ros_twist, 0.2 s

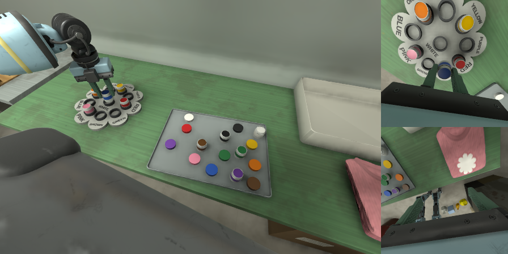R 394 -303 1083, 0 0 -100, 0 -100 0, 110. L 456 506 944, 0 -1 -100, 63 -77 0, 33. Base. Head 25 52. Camera 179 32 1313, 56 26 -78, 42 -91 0

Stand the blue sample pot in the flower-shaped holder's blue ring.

right_twist: {linear: {x: 0.000, y: 0.000, z: 0.000}, angular: {x: 0.00, y: 0.00, z: 0.00}}
right_gripper: {position: 0.110}
left_twist: {linear: {x: -0.035, y: 0.222, z: 0.004}, angular: {x: 0.00, y: 0.00, z: 0.00}}
left_gripper: {position: 0.028}
cmd_vel: {linear: {x: 0.000, y: 0.000}, angular: {z: 0.00}}
head: {pan: 0.00, tilt: 0.00}
